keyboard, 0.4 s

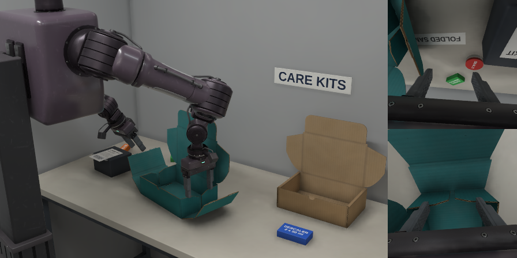R -4 750 1516, 1 100 0, -78 1 -62, 82. L -244 709 1830, 46 85 25, -62 11 78, 70. Base. Camera 832, -1 33 94, 100 3 0

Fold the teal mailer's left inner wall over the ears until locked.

R> z2 L> d47 f19 s52 i2 j1
